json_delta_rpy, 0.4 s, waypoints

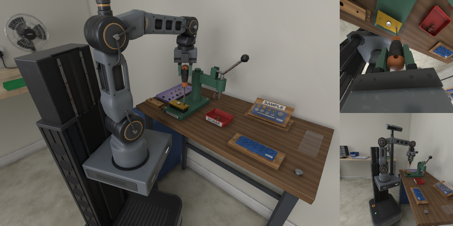R 213 294 1068, 0 0 -100, 98 20 0, 33. Base. Camera 400 -472 1345, -27 80 -53, 95 32 -1

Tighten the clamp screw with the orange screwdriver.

{"arm": {"position": {"x": 2.6, "y": 0.5, "z": -2.2}, "rotation": {"roll": -0.1, "pitch": 0.5, "yaw": -56.1}, "grip": 0.00}}
